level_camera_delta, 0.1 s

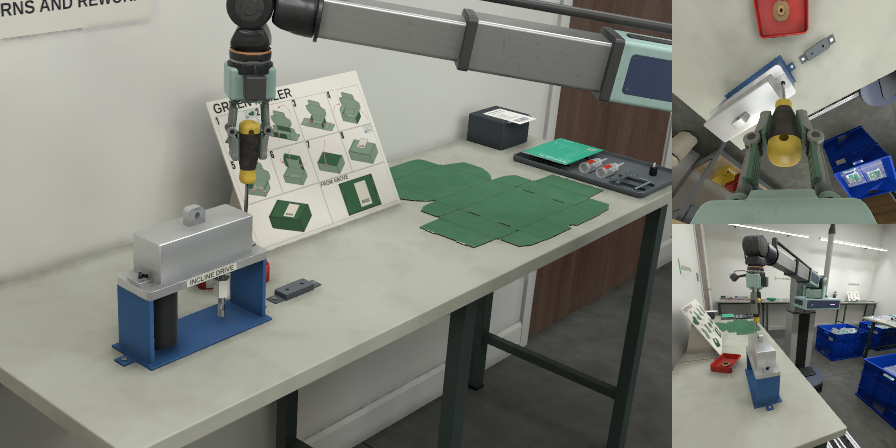R -112 511 1555, 0 100 0, 96 0 28, 30. Camera 1581, 2 38 93, 100 -5 0

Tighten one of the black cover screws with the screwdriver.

R496503499500574500491
